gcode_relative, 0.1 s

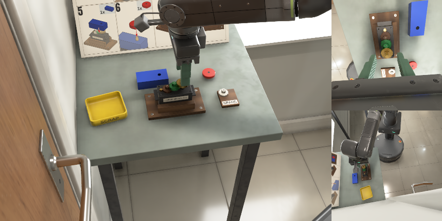R 687 -147 107, 0 0 -100, 27 -96 0, 44. Camera 633 517 739, 9 -65 -75, -99 -12 -2

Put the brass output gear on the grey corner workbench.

G91 G1 X-0.2 Y0.0 Z-4.4
